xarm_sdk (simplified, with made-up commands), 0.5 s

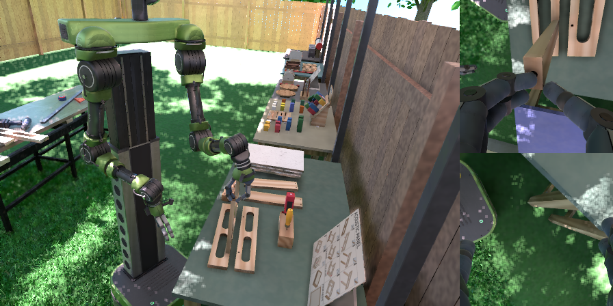R 310 -135 911, 33 10 -94, 91 -27 30, 126, tips 0 -75 146, 12 74 147, -12 74 147. L 543 63 1115, -14 -22 -97, 88 43 -22, 10, tips 0 16 146, 12 -8 142, -12 -14 147. Base. Camera 1211 -748 1867, -59 67 -46, 73 68 6
right.set_servo_cartesian([310.1, -135.3, 910.7, 162.4, -10.4, 76.6])
right.set_gripper_position(850)
right.move_thumb(0.0, -74.8, 145.6)
right.move_index(11.5, 73.6, 146.7)
right.move_middle(-11.5, 73.6, 146.7)
left.set_servo_cartesian([543.2, 62.6, 1114.6, -167.0, 7.8, 117.7])
left.set_gripper_position(68)
left.move_thumb(0.0, 16.0, 145.7)
left.move_index(11.5, -8.0, 142.0)
left.move_middle(-11.5, -14.5, 146.5)
base.move(0.0, 0.0, 0.0)

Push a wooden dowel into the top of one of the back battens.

right.set_servo_cartesian([314.1, -135.2, 909.7, 162.6, -10.3, 76.6])
left.set_servo_cartesian([541.8, 84.1, 1138.6, -165.8, 7.9, 119.6])
left.set_gripper_position(125)
left.move_thumb(0.0, 15.7, 145.7)
left.move_index(11.5, -24.3, 152.7)
left.move_middle(-11.5, -14.8, 146.6)
